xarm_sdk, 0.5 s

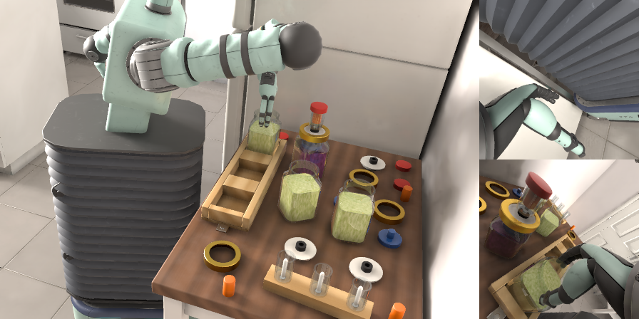R 352 -134 946, 0 0 -100, -19 -98 0, 59, tips 11 2 104, 17 74 105, 4 74 106. L 53 285 513, 0 0 -100, -65 76 0, 81, tips 13 10 103, 18 -89 104, 3 -89 105. Base. Camera 183 -1212 1521, 9 83 -55, 100 -5 8
right.set_servo_cartesian([351.8, -133.6, 945.7, 180.0, 0.1, -10.8])
right.set_gripper_position(625)
right.move_thumb(10.8, 1.9, 104.3)
right.move_index(17.4, 74.0, 105.2)
right.move_middle(4.0, 73.6, 105.5)
left.set_servo_cartesian([52.6, 285.3, 513.0, -179.9, -0.1, -139.8])
left.set_gripper_position(850)
left.move_thumb(12.7, 10.3, 103.3)
left.move_index(17.8, -89.0, 104.3)
left.move_middle(3.4, -89.5, 105.3)
base.move(0.0, 0.0, 0.0)

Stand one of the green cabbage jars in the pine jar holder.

right.set_servo_cartesian([352.2, -133.2, 950.0, 180.0, 0.1, -10.9])
right.set_gripper_position(714)
right.move_thumb(10.5, -3.6, 104.1)
right.move_index(17.7, 80.0, 105.1)
right.move_middle(4.0, 79.4, 105.5)
left.set_servo_cartesian([52.8, 285.4, 512.9, -179.8, -0.1, -139.8])
base.move(0.0, 0.2, 0.0)
